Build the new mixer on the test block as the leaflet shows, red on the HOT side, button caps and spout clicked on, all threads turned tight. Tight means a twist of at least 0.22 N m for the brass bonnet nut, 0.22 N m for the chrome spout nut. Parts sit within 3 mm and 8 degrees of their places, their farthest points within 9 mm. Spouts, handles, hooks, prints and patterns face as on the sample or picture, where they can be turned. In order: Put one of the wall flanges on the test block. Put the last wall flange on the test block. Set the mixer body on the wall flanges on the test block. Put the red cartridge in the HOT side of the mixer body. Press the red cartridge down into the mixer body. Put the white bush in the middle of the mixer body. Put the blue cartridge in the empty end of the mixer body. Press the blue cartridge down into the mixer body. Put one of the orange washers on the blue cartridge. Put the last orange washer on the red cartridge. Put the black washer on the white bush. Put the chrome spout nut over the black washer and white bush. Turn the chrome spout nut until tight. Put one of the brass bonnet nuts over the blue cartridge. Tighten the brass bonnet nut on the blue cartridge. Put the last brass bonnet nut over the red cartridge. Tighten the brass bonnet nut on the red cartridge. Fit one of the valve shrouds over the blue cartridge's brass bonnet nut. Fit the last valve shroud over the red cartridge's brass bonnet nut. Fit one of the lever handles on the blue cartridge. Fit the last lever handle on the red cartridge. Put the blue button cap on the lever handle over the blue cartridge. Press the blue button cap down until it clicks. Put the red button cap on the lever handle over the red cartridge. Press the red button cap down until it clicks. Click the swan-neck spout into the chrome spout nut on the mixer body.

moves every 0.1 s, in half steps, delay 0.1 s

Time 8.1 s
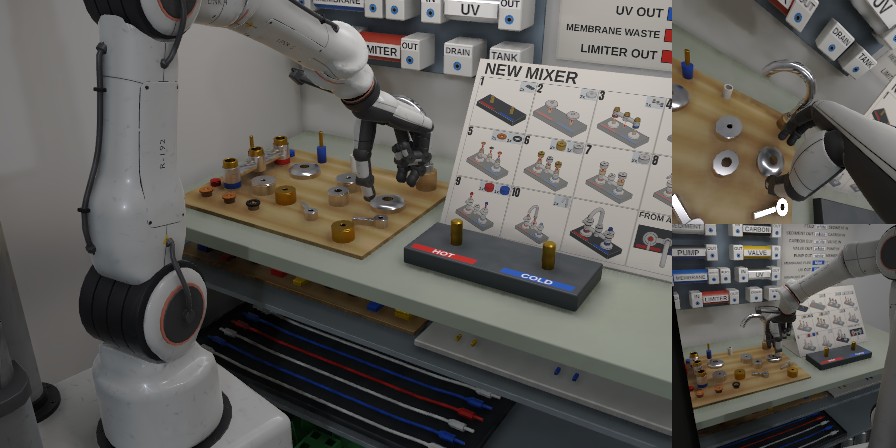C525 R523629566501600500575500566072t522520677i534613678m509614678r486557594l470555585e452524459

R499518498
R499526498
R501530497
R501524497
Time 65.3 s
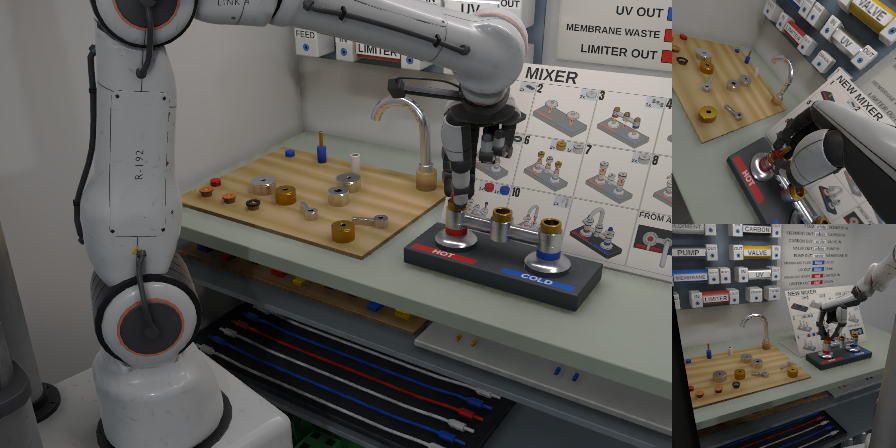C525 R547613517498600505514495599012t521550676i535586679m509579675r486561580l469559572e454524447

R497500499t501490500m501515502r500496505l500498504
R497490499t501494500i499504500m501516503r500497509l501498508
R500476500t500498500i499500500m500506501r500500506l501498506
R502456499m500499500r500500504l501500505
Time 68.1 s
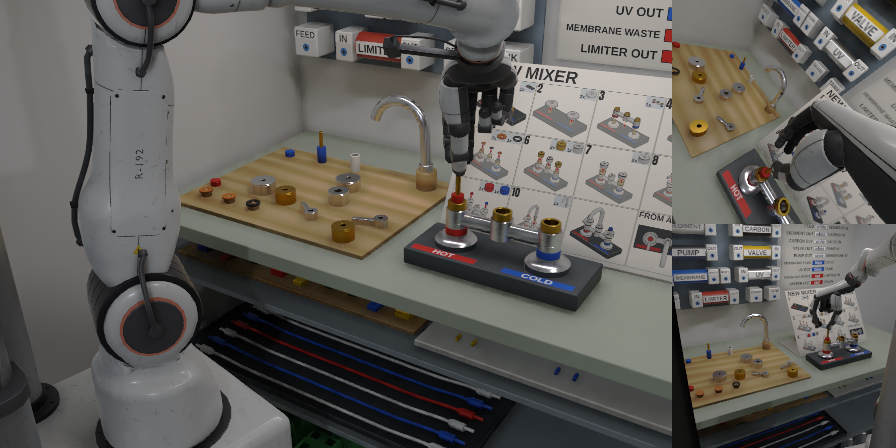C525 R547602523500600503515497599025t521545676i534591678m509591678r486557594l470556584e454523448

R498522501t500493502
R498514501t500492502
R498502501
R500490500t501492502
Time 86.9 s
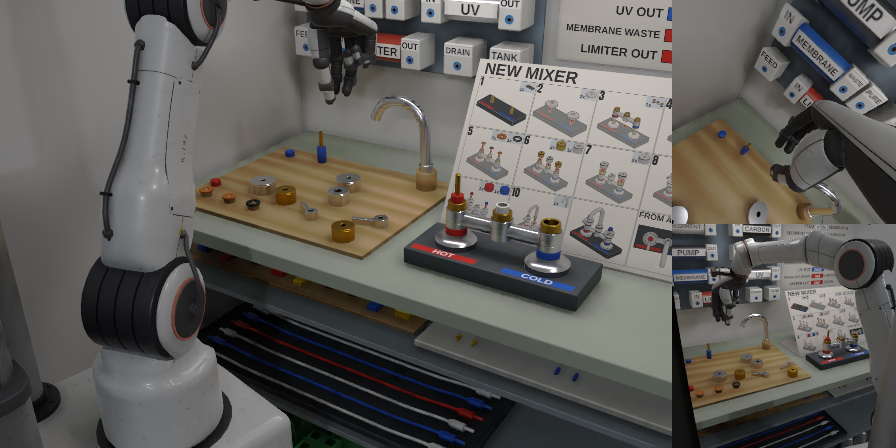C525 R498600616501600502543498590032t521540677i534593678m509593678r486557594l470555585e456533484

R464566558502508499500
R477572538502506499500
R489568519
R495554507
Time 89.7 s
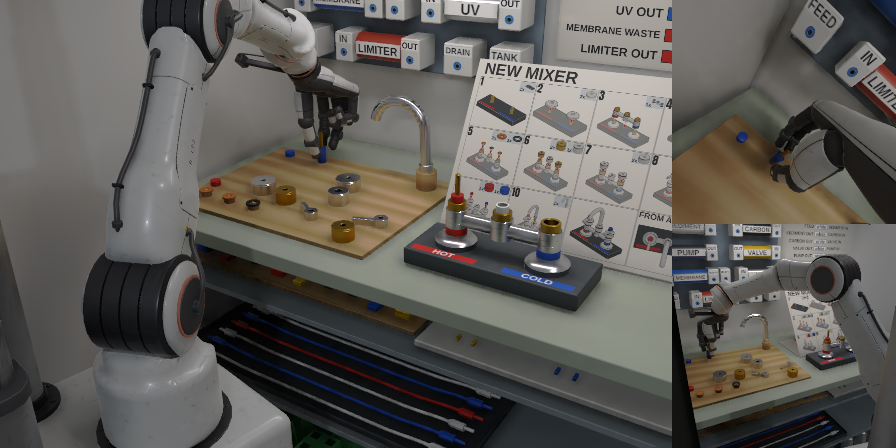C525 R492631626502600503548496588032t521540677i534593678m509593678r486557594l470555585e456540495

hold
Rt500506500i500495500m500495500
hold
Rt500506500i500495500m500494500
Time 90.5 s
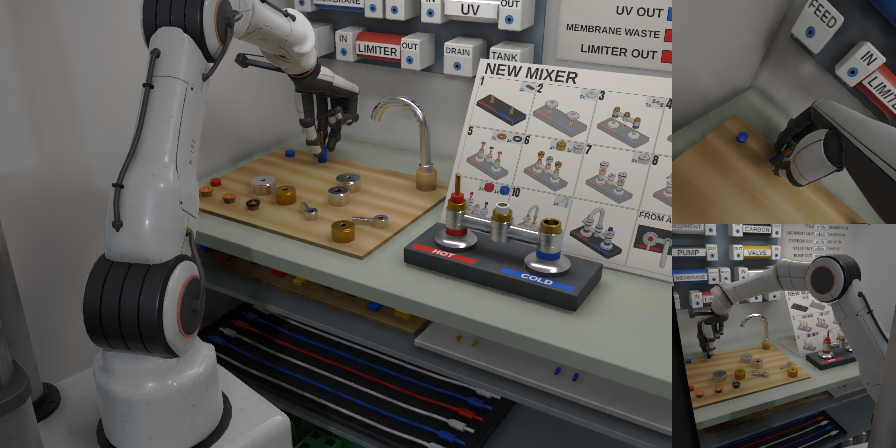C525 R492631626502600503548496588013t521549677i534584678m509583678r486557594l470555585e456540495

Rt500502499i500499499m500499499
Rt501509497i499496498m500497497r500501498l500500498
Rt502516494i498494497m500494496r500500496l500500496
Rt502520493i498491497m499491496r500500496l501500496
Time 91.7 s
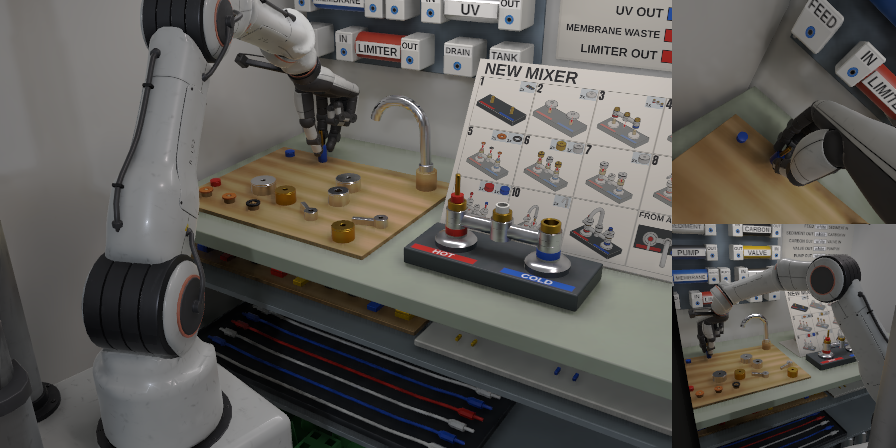C525 R492630626502600503547496588009t521552676i534584678m508580677r486558583l470558575e456540495

R502456495
R504432489r500502498l500501499
R509414478
R518406460
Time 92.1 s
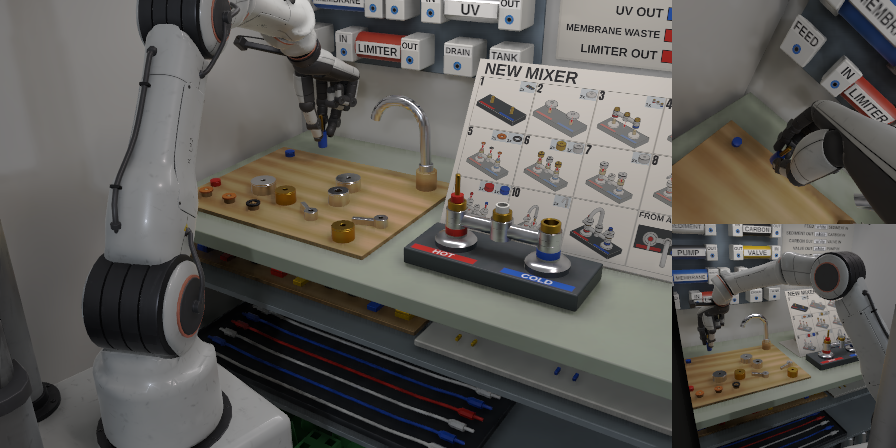C525 R493617624502600504548496588009t521552676i534584678m508580677r486560580l469559573e455537491

R528414439r499502499
R537430421
R542448410
R545466402
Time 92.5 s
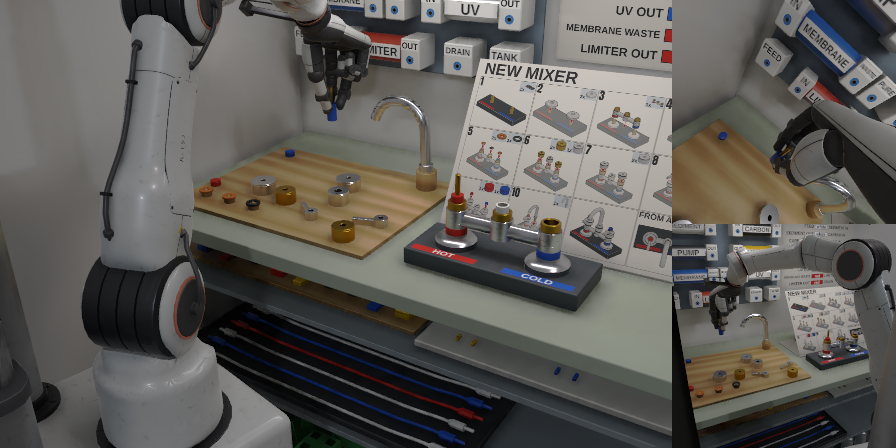C525 R501602609502600504548495588009t521552676i534584678m508580677r486561579l469559572e454530477

R546480399500500500500
R549490397
R549496397
R549498397
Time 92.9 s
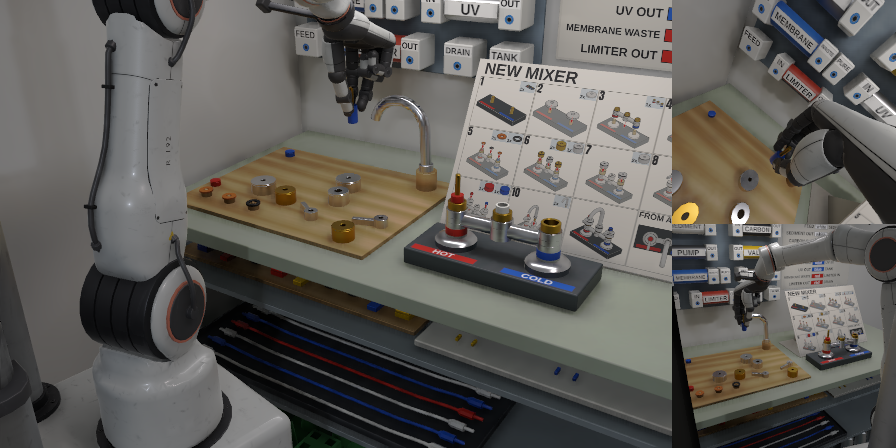C525 R511599587502600505547494588009t521552676i534584678m508580677r485561579l469559572e451525460

R553500400
R555500399498500501500
R557500400
R558500402
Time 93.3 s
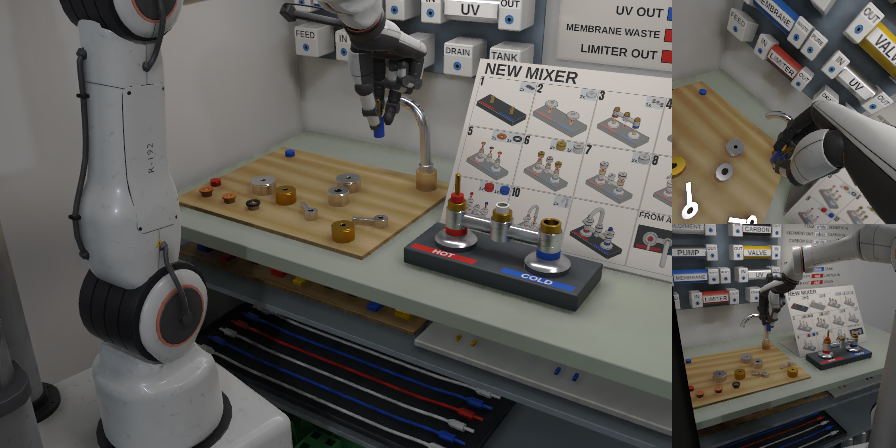C525 R522599565502600506547494588009t521552676i534584678m508580677r485561579l469559572e447523449

R559502403
R562502404
R564500405500502500500t500516495i498489496m500494498
R567500406
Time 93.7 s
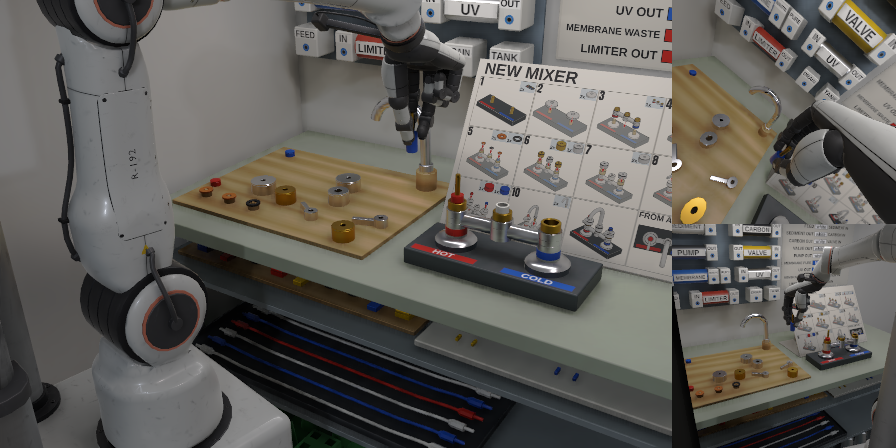C525 R535599545501600506548494588009t521552676i534584678m508580677r485561579l469559572e444523444

R568502408
R569502410
R572500411
R572500412498500501500
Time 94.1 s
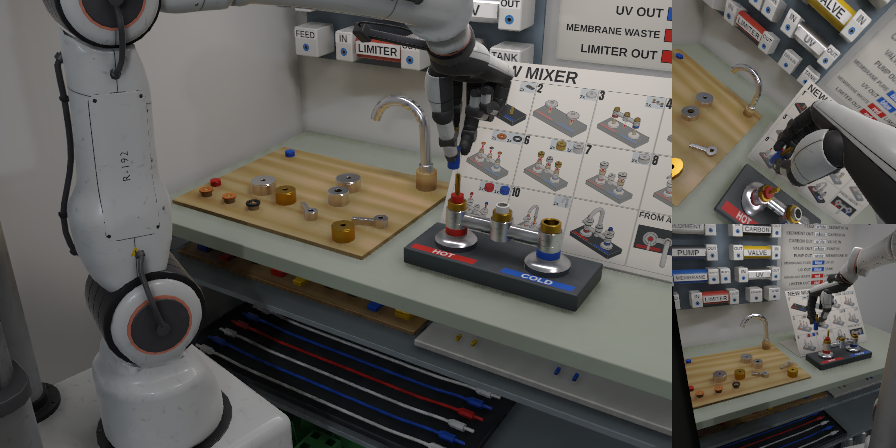C525 R550599526501600507548493588009t520552676i534583678m508581678r485561579l469559572e446523445

R573502414
R572502415
R568502417
R561504425499500498500
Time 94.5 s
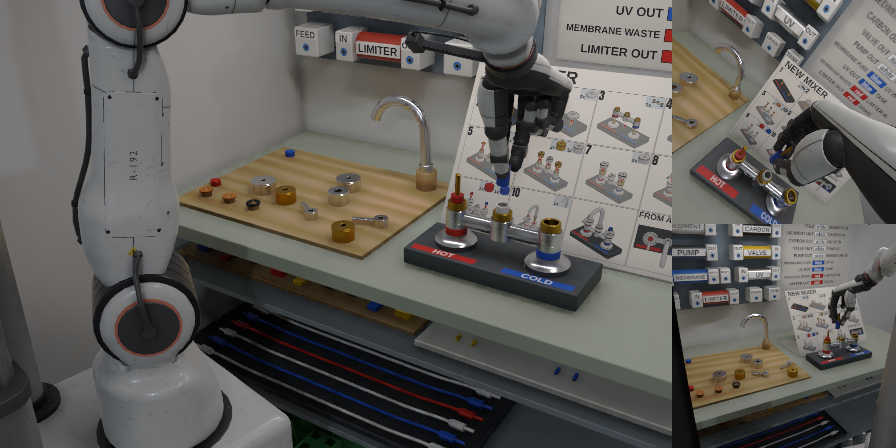C525 R566599507500600507548493588009t520552676i534583678m508581678r485561579l469559572e455524446

R550506439
R540506451t503516495m500493497
R529506463
R514506479
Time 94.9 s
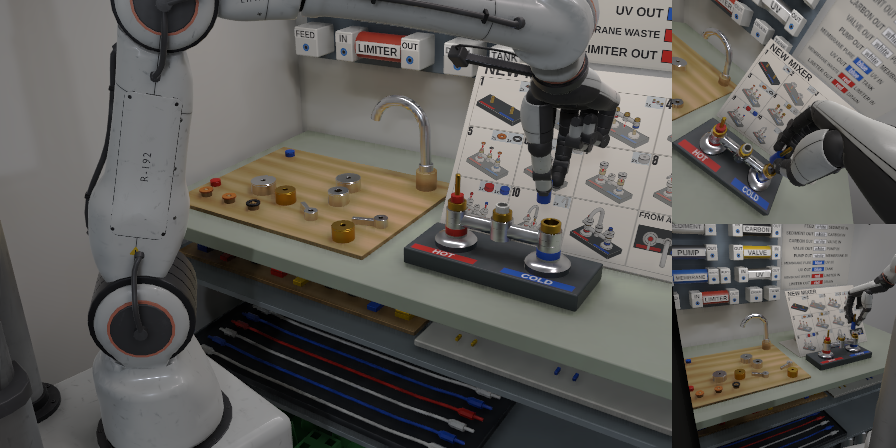C525 R575601496501600508547493588009t520552676i534583678m509581678r485561579l469559572e462525446

R506504490
hold
R499500498
hold
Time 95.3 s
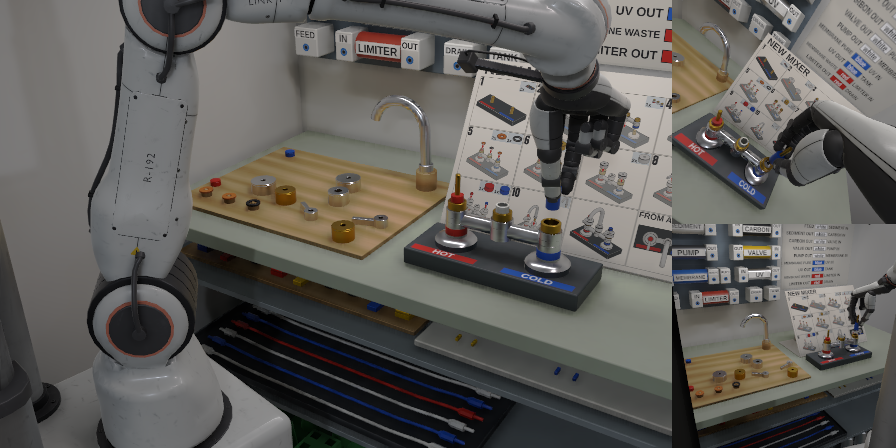C525 R576602495501600507547493588009t520552676i534583678m509581678r485561579l469559572e463525446

hold
R500498500
hold
R498502501498500501500
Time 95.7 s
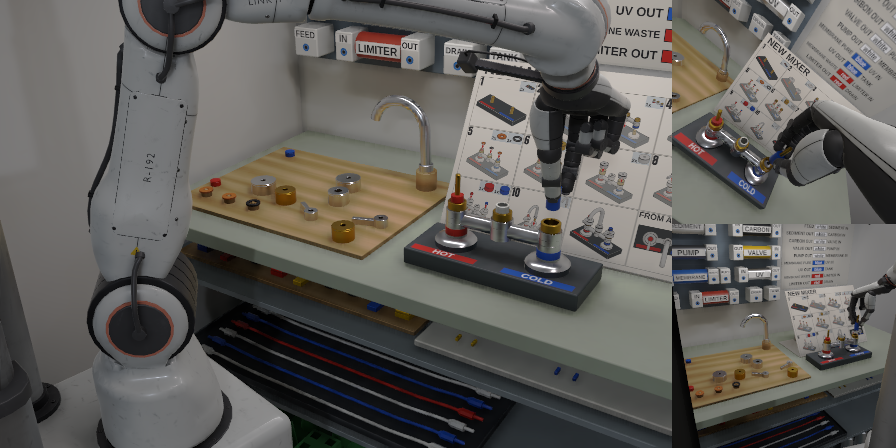C525 R576602495501600507547493588009t520552676i534583678m509581678r485561579l469559572e463525446

R499506503495500503500
R500510504489500505500
R501516506483500506500
R501516506485500505500
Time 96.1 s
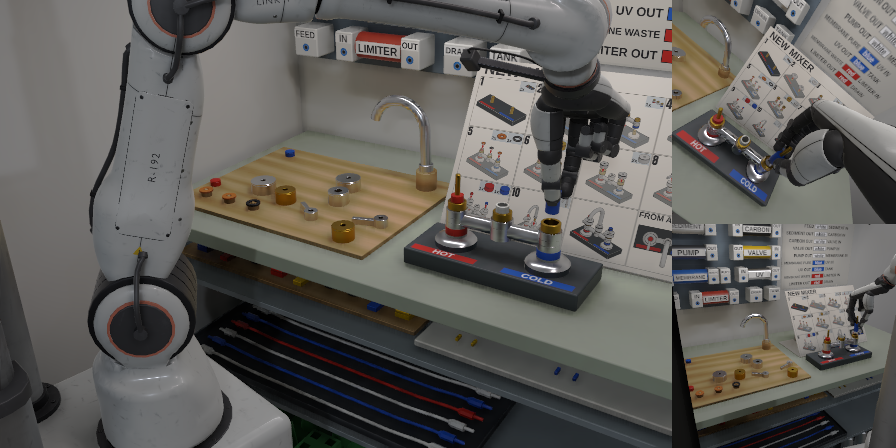C525 R576605495497600499548502588009t520552676i534583678m509581678r485561579l469559572e466526447

R500510504490500503500
R498504501495500503500
R498506501
R500506500
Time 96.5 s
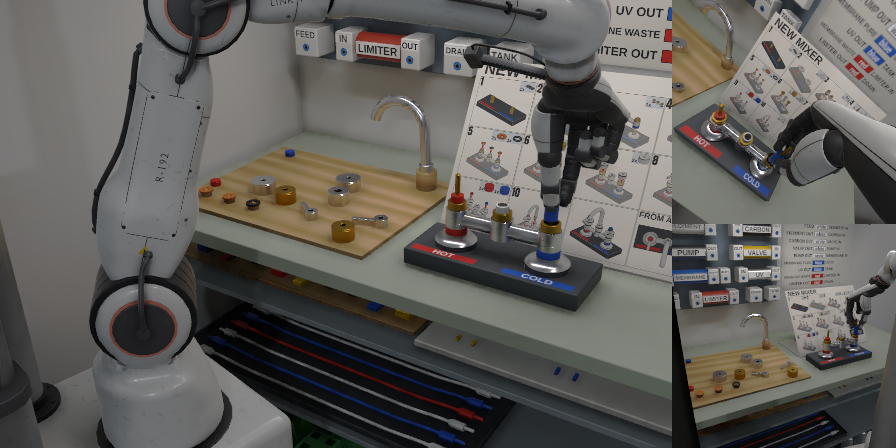C525 R576607496495600494547508588009t520552676i534583678m509581678r485561579l469559572e468526448

R498504501
R499502503
R500500504
R501502502501500497500t504516495
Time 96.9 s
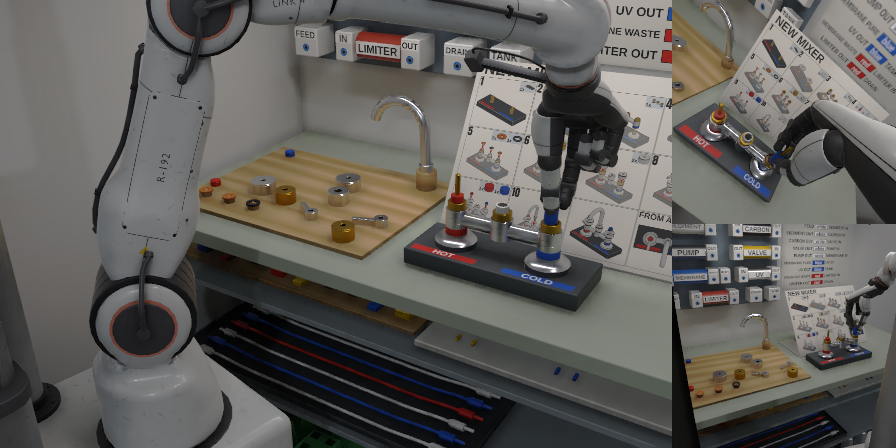C525 R576608496495600494547508588009t520552676i534583678m509581678r485561579l469559572e468527449

R498502496506500495500
R495506494511500495500
R494510492513500494500
R493512490513500494500
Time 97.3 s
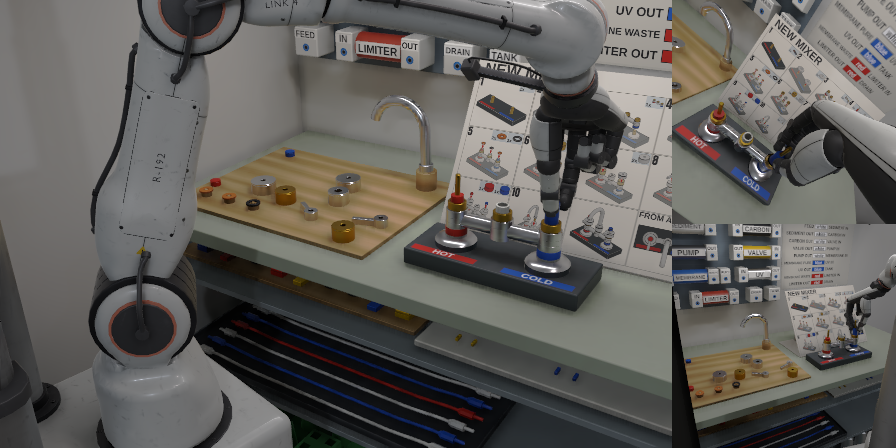C525 R576609496499600500547500588009t521552676i534583678m509580678r485561579l469559572e465526447

R494516492511500495500
R496522493507500496500
R498526496
R497522499
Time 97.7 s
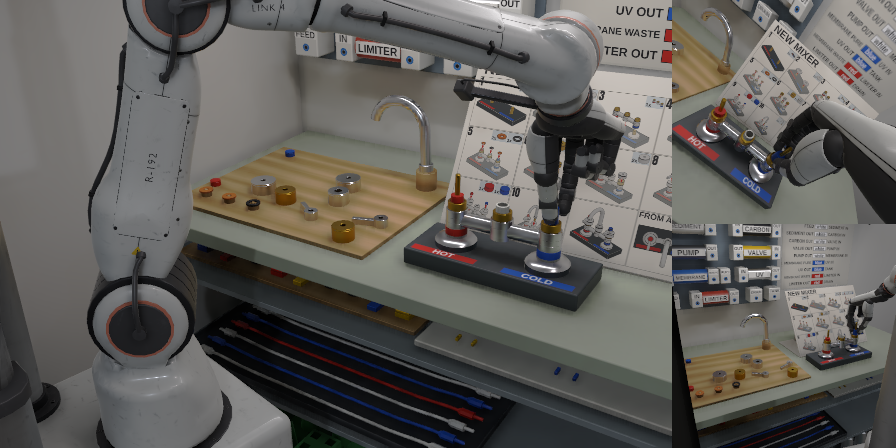C525 R576611495503600507547493588009t521552676i534583678m509580677r485561579l469559572e464525446

R497514499
hold
hold
hold
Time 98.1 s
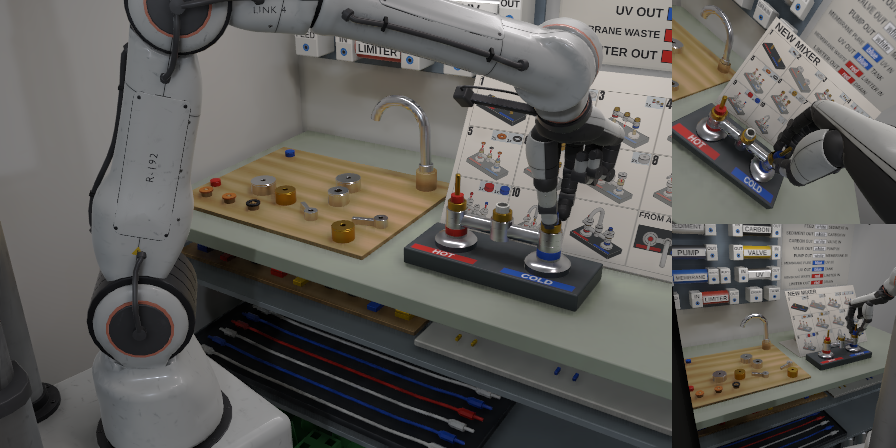C525 R576612495502600506547493588009t521552676i534583678m509580677r485561579l469559572e464525446

hold
Rt502508498i499495499m500497499
Rt500499500i500499500m500499500
Ri500501500m500501500
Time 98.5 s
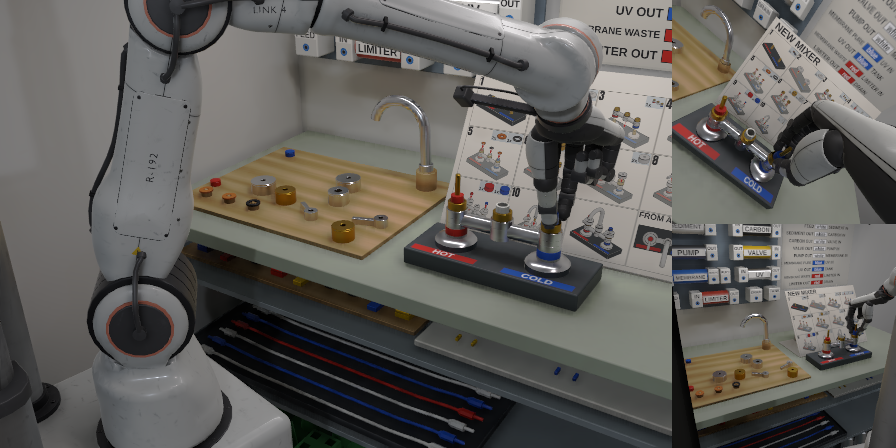C525 R576612495502600506547493588010t521551676i534584678m509581678r485561579l469559572e464525446

R497508499t500498500i500502500m500502500
Rt500498500m500503500
Rt500498500i500502500m500504501
Rt500493500i500507500m500511501r500498505l501498503
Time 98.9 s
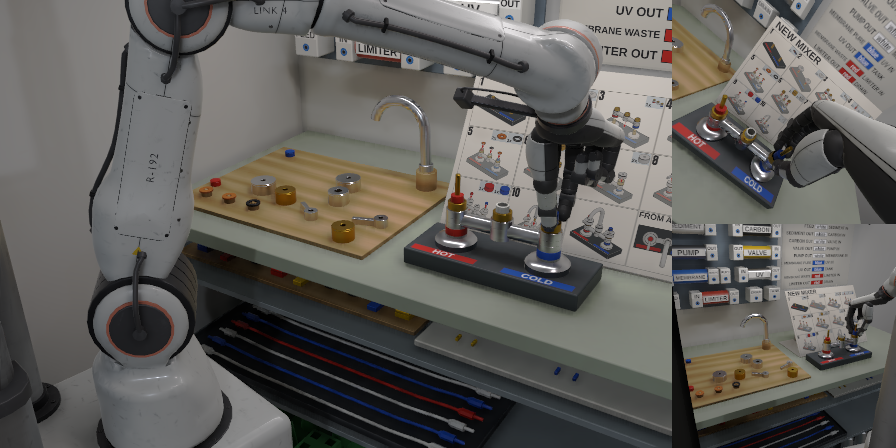C525 R576613495502600506547493588014t521548676i534586678m508582677r485561579l469559572e464525446

R497500499m500512501l501496505
R497490499i500504500m501513502r500497510l500499506
R497476499m501505501r500499506l500499504
R499456498t501499500m500499500r500500505l501500502
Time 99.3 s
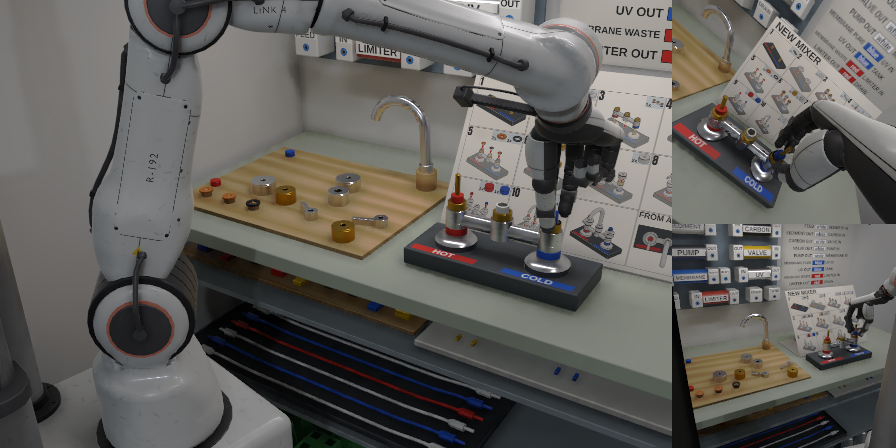C525 R576611495502600506547494588030t521542676i534592678m509595678r486558589l469557579e463525446

R500442500m500496500r500500503l501500502
R501442502r500500503l501501504
R501456506r500500503l500500502
R507476519499500503500r500499502l500500502
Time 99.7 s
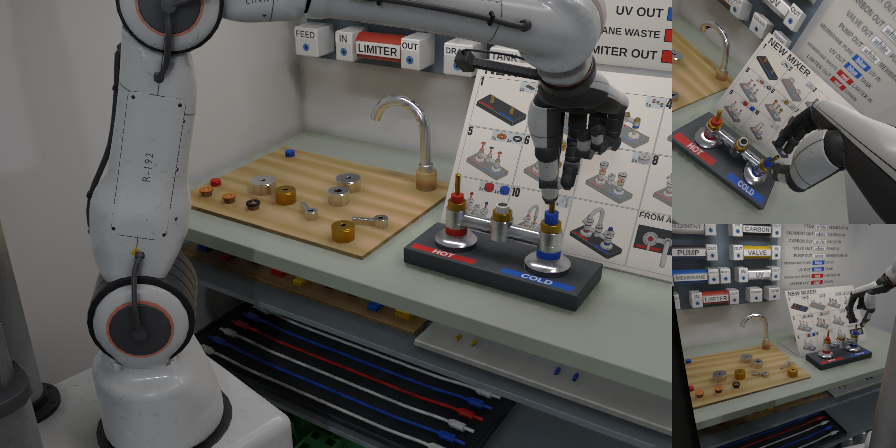C525 R576599496502600506547494588028t521542676i534592678m509591678r486558592l469557582e462525446

R514492529496500502500r500499502l500499502
R513500527496500502500
R508500516l501499501
R503498505l501500501
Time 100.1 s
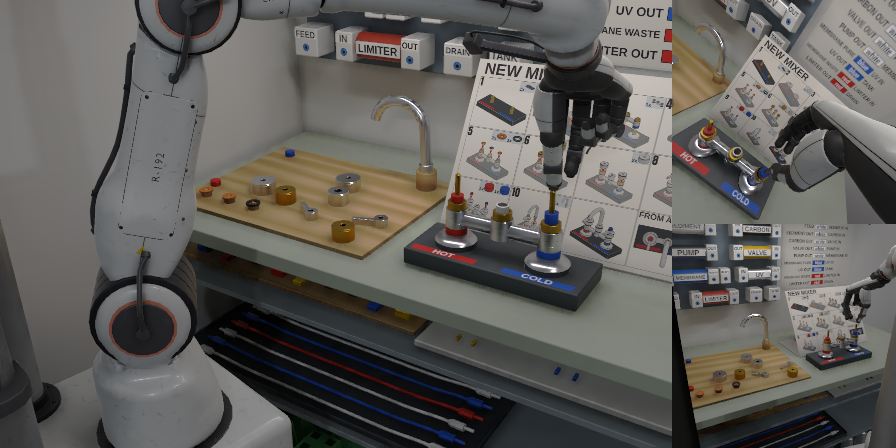C525 R579599501501600504547497588028t521542676i534592678m509591678r486557594l469556584e466526448

R501498502
hold
R498498501500500500500
hold
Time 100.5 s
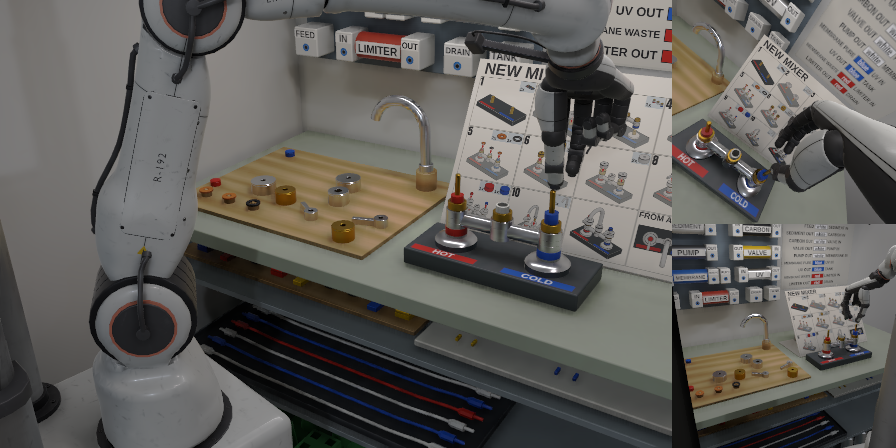C525 R579599501501600504548496588028t521542676i534592678m509591678r486557594l470556585e467526448

hold
hold
hold
R497500499
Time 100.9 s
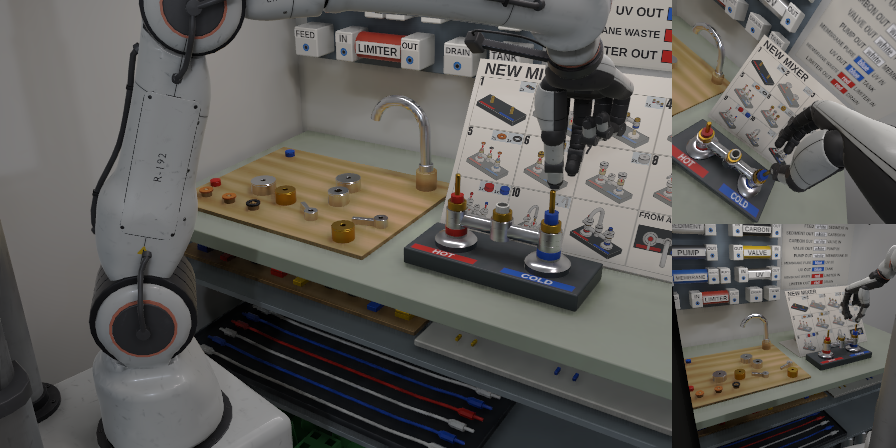C525 R579599501501600504548496588028t521542676i534592678m509591678r486557594l470556585e466526448

hold
hold
R498498501
hold
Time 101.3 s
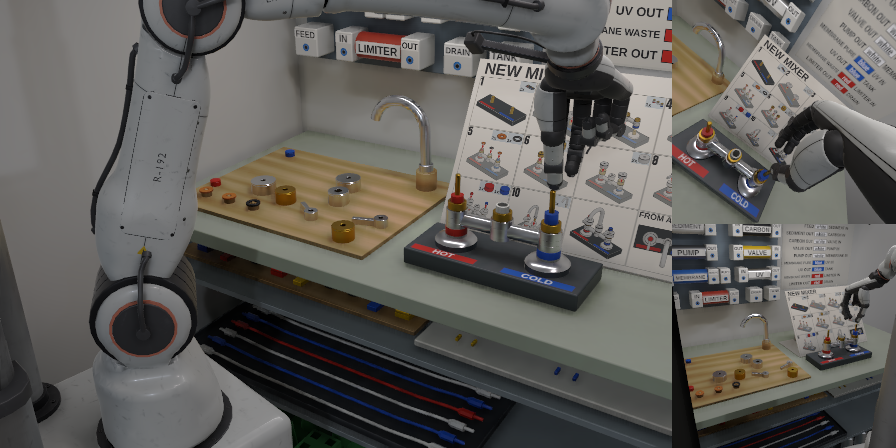C525 R579599502501600504548496588028t521542676i534592678m509591678r486557594l470556585e466526448

hold
R499504498
R499510498
R497514499
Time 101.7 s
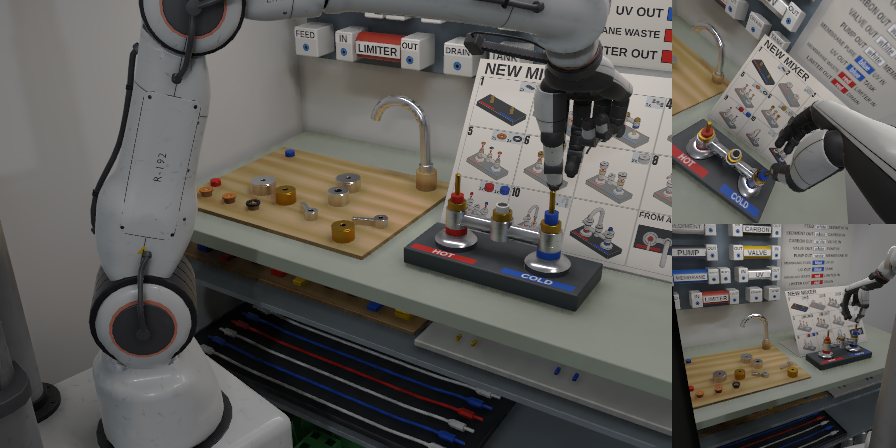C525 R579600502501600504547496588028t522542676i534592678m509591678r486557594l470556585e467526448

R497516499
R497524499
R499528498500500500500
R497528499t500498501
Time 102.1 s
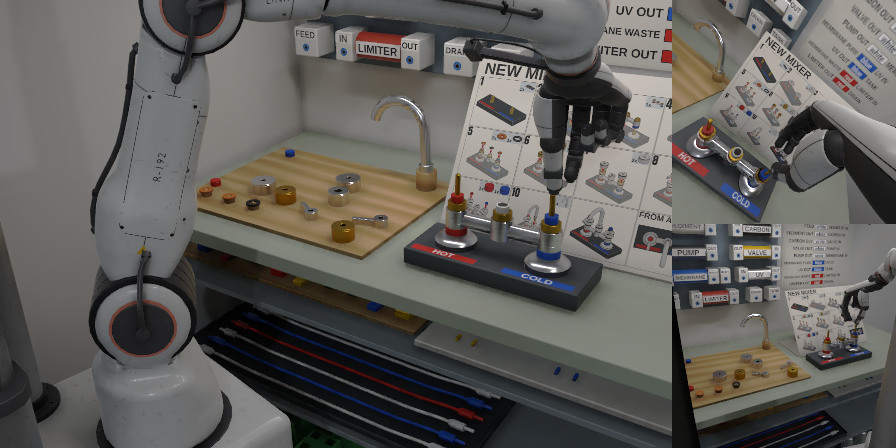C525 R579601501501600503548497588026t521545675i534592678m509591678r486557594l470556585e467526448

R498530501t500496502
R499528503
hold
Rt502495502
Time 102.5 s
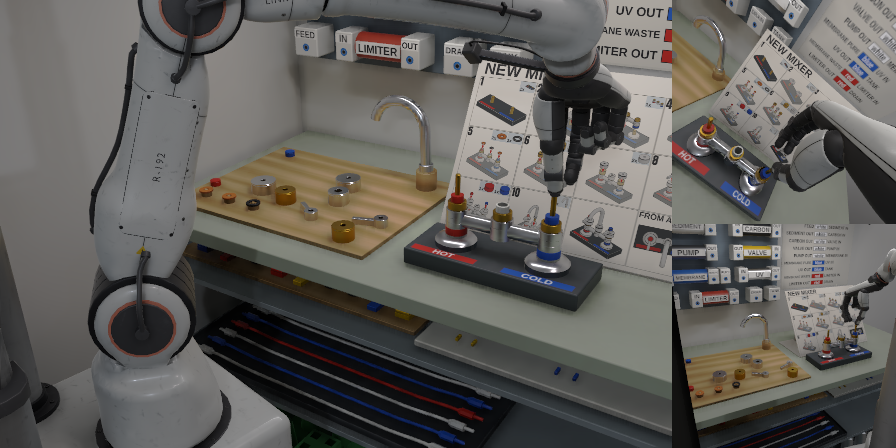C525 R579602501501600502548497588026t520544676i534592678m509591678r486557594l470556585e467526448

hold
R500522500t502494503
R500512500t503494503
R498502501t503493502
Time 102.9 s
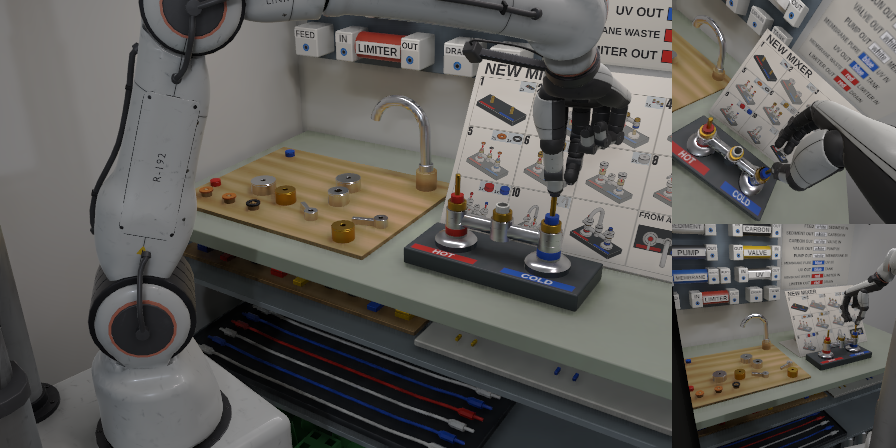C525 R579602501501600502548498588027t521543677i534592678m509591678r486557594l470556585e467526448

R498492501
R497486499
R499486498t500499500
R499492498t499503499
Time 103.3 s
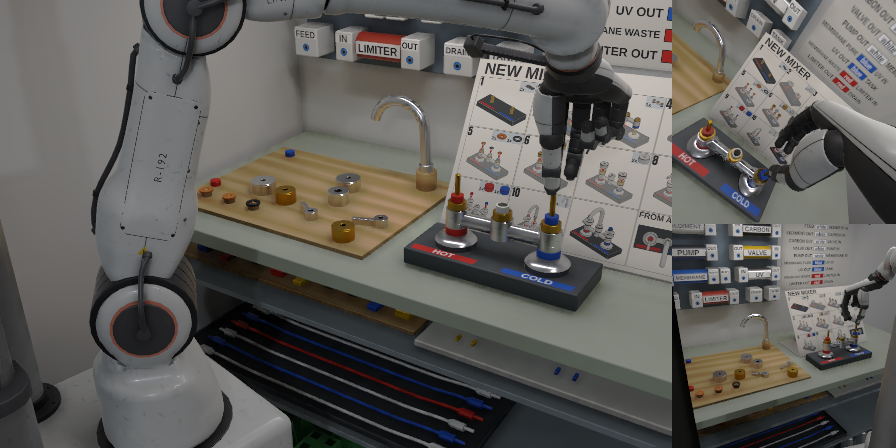C525 R579599501501600503548497588033t523537678i534592678m509591678r486557594l470556585e466526448

R499496498t499504499
hold
Rt499502499
hold
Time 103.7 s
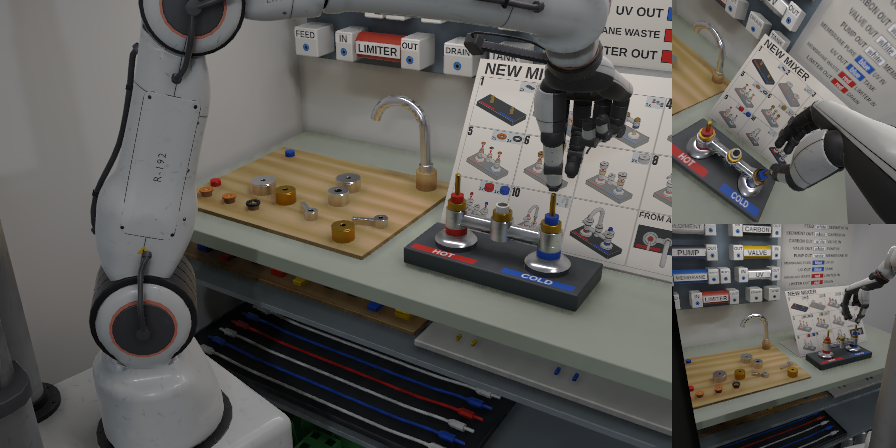C525 R579599501501600503548497588029t522541677i534592678m509591678r486557594l470556585e466526448

hold
R498492501
R496486502t500497500i500502500m500503500
R486486507t500495500i500504500m500505500
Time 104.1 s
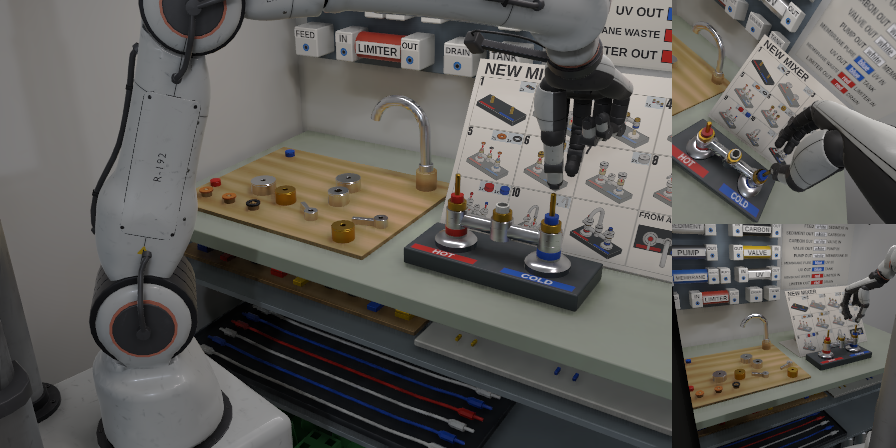C525 R579598502501600504548497588029t521541676i534592678m509592678r486557594l470556585e466526448

R470494515500498500500
R447498529500496500500
R430500539500494500500
R416498546500494500500
